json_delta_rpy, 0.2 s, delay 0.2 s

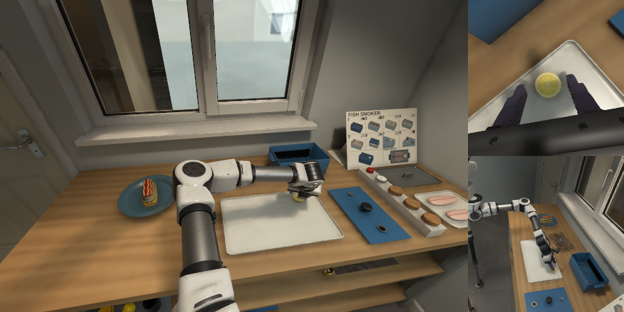R 820 -244 48, 51 -14 -85, -26 -97 1, 60. Base. Camera 259 4 604, 83 4 -56, 5 -100 0

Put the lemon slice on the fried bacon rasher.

{"arm": {"position": {"x": 7.0, "y": -2.0, "z": -12.3}}}
